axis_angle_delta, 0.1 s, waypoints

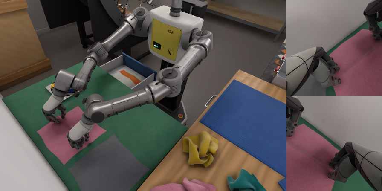R 863 -104 837, 2 0 -100, 100 3 2, 14, tips 14 23 134, 26 54 136, 7 52 136, -11 43 71. L 861 91 837, 1 0 -100, -100 4 -1, 18, tips 13 -20 135, 26 -54 136, 7 -53 136, -11 -43 71. Base. Camera 992 555 1593, -55 -44 -71, -67 74 6

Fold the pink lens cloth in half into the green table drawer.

right position: -0.1 0.0 -0.2; rotation: 0.00 -0.89 -0.45 0.9; gripper: 0.1; thumb: 0.1 1.3 -0.2; index: -0.1 -0.3 -0.2; middle: -0.1 -0.4 -0.3; ring: 0.0 0.0 -0.3
left position: 0.1 0.1 -0.2; rotation: -0.03 -0.78 -0.63 1.1; gripper: 0.5; thumb: 0.2 -1.3 -0.2; index: -0.1 0.2 -0.1; middle: -0.1 0.3 -0.2; ring: 0.0 0.0 -0.1
base: 0.0 0.0 0.0
